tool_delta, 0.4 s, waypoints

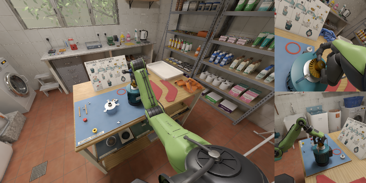R -20 426 594, 0 100 0, -7 0 100, 4, tips 5 33 107, 29 60 108, 6 45 69, -10 42 60. Base. Head -27 41. Camera 640, 0 65 76, 100 0 0

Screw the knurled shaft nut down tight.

R500500500500500500496t511508496i494492495m500500500r500500500 B500500500
